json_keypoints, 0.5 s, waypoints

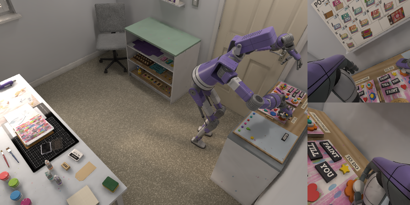R 600 -38 50, 0 0 -100, 98 18 0, 16, tips 17 25 106, 17 68 108, 7 44 64, -10 42 58. L 477 162 399, 0 0 -100, -100 0 0, 96, tips 15 12 123, 21 -106 124, 4 -106 125, -13 -107 122. Base. Camera 321 -1618 1440, -37 59 -72, 84 54 1
{"right": {"points": [600.4, -38.2, 169.7, 582.7, -41.7, 49.7, 617.8, -35.2, 49.6], "thumb": [16.7, 25.1, 106.4], "index": [17.2, 67.7, 107.5], "middle": [6.7, 44.1, 64.4], "ring": [-9.8, 42.1, 57.6]}, "left": {"points": [476.5, 161.7, 518.8, 418.6, 161.8, 398.8, 534.6, 161.9, 398.8], "thumb": [15.1, 12.0, 123.1], "index": [21.1, -105.7, 124.2], "middle": [4.0, -106.2, 125.3], "ring": [-12.5, -106.9, 121.5]}, "base": [0.0, 0.0, 0.000]}

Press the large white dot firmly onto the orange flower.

{"right": {"points": [599.0, -38.0, 156.2, 581.7, -41.4, 36.2, 616.0, -35.1, 36.2], "middle": [6.7, 44.1, 64.3], "ring": [-9.7, 41.3, 58.2]}, "base": [0.1, 0.1, 0.000]}
